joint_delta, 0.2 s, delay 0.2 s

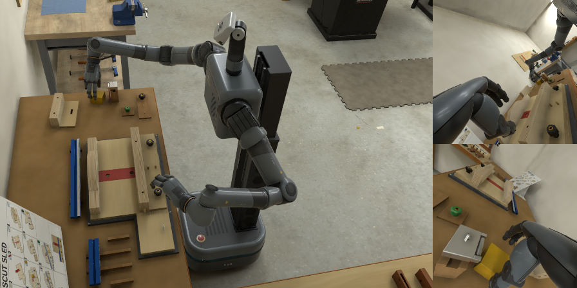R joints 34 50 -6 66 85 -90 -72, 602 -415 68, 2 3 -100, 32 95 3, 78, tips 17 0 123, 28 94 125, 6 94 124, -13 40 67. L joints -33 41 45 128 128 -73 -58, 369 341 207, 37 -55 -75, -43 61 -67, 42, tips 16 -18 124, 26 -76 125, 6 -76 125, -15 -75 121. Torso joints 651. Base. Camera 493 1290 1454, -21 -66 -72, -97 22 8

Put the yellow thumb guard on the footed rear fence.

R490484493474491522469499i500499500m500500500r500500499 L500499500500500500500501t500499500i500500500r500500500 B500500500
